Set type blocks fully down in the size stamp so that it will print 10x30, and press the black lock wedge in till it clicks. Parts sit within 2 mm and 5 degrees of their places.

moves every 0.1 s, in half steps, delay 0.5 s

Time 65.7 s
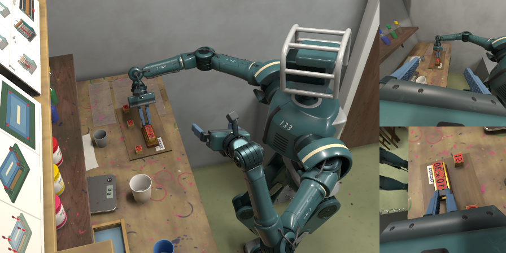C545 R449833578519577439405500470024e512783625 L513735479461536584591528531110e558783409

R529426526
R539426531
R543428531
R541434527
R537442525
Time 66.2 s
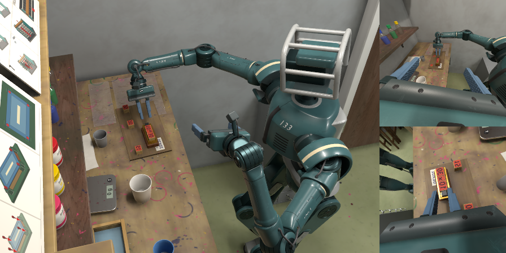C545 R449821579519577439405500470024e514778628 L513735479461536584591528531110e558783409

R526458517
R517472512
R507486505
hold
R500500500
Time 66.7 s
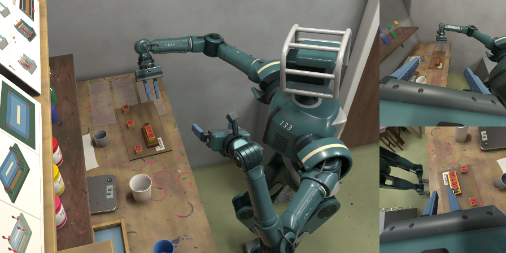C545 R460801587519577439404500470024e523773638 L513735479461536584591528530110e558783409

hold
hold
hold
hold
hold
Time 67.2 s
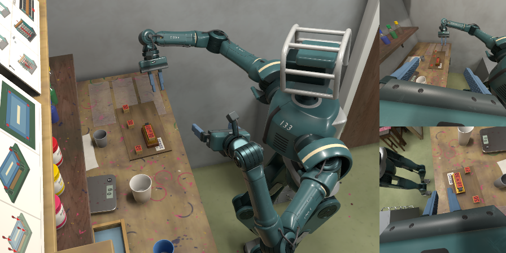C545 R463796589519577439405500470024e524772639 L513735479461536584591528531110e558783409

hold
hold
hold
hold
hold
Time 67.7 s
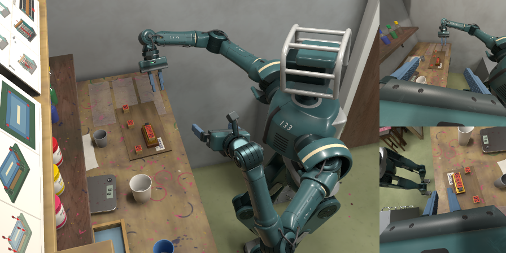C545 R463796589519577439405500470024e524772639 L513735479461536584591528531110e558783409

hold
hold
hold
hold
hold
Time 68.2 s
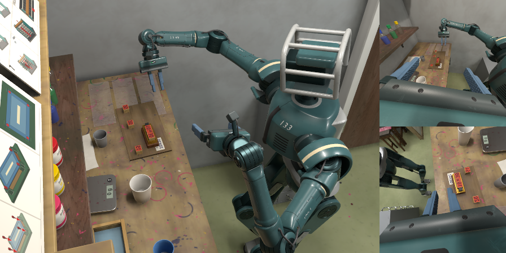C545 R463796589519577439405500470024e524772639 L513735479461536584591528531110e558783409

done
